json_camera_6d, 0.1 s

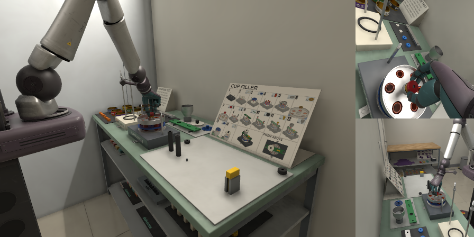R -141 -29 1010, 5 96 28, 34 -28 90, 24, tips 15 28 124, 24 66 125, 6 67 125, -10 40 64, -21 39 58. Base. Camera 382, -5 -96 -28
{"arm": {"position": [-0.141, -0.029, 1.010], "rotation": [-0.938, -0.051, 0.343, 0.343, -0.276, 0.898], "gripper": 0.024, "thumb": [0.015, 0.028, 0.124], "index": [0.024, 0.066, 0.125], "middle": [0.006, 0.067, 0.125], "ring": [-0.010, 0.040, 0.064], "little": [-0.021, 0.039, 0.058]}, "base": [0.000, 0.000, 0.000]}

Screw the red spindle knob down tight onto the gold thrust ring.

{"arm": {"position": [-0.141, -0.030, 1.010], "rotation": [-0.868, -0.096, 0.488, 0.495, -0.263, 0.829], "gripper": 0.009, "thumb": [0.018, 0.050, 0.117], "index": [0.022, 0.053, 0.121], "middle": [0.006, 0.054, 0.120], "ring": [-0.010, 0.040, 0.061], "little": [-0.020, 0.039, 0.055]}, "base": [0.000, 0.000, -0.001]}
